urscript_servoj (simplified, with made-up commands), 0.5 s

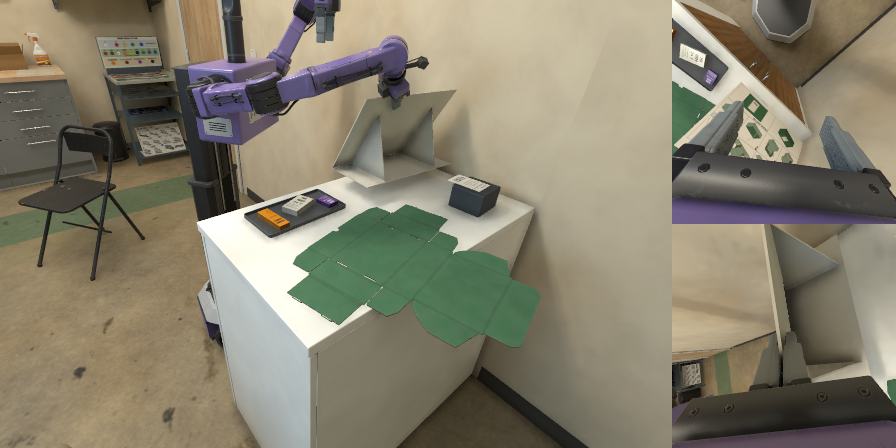R joints 102 30 96 62 100 94 -35, 623 -72 1202, 4 70 -72, 67 -55 -50, 7. L joints 155 23 75 85 95 138 -170, 353 66 1363, 0 0 -100, 0 100 0, 94. Torso joints 783. Base. Camera 718 -1213 1442, -19 83 -52, 97 25 4
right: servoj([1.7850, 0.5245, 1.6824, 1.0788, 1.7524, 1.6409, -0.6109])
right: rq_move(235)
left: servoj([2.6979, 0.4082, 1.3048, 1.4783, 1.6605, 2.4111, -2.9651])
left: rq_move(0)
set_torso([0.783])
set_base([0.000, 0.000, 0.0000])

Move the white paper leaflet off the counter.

right: servoj([1.8531, 0.6168, 1.7137, 1.2264, 1.7649, 1.6720, -0.5204])
right: rq_move(255)
left: servoj([2.6971, 0.4074, 1.3042, 1.4775, 1.6600, 2.4107, -2.9656])
set_base([0.000, 0.000, 0.0001])
